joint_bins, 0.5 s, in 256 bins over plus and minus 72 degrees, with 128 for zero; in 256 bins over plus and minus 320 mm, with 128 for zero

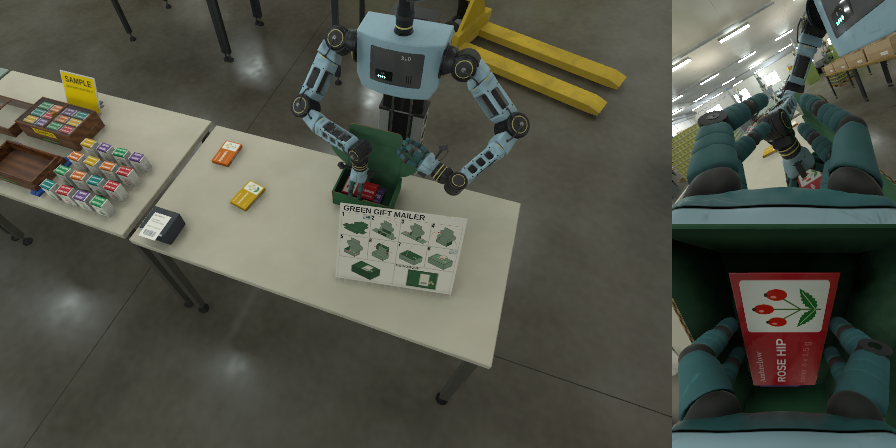R joints 42 22 -74 97 46 -90 -112, 388 -38 854, 0 0 -100, -100 -1 0, 94, tips 19 -55 131, 19 55 131, -19 55 131, -19 -55 131. L joints 18 55 -38 100 160 -79 -43, 357 117 1119, -27 -93 25, -85 12 -51, 31, tips 19 24 131, 19 -24 131, -19 -24 131, -19 24 131. Torso joints 794. Base. Camera 1399 321 2190, -51 -24 -83, -37 93 -4

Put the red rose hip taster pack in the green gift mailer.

128 128 128 128 128 128 128 213 128 128 128 128 128 128 128 128 128 128 128 128 58 143 182 163 129 168 168 72 128 128 128 128 128 128 128 128 128 128 128 128 128 128 128 128
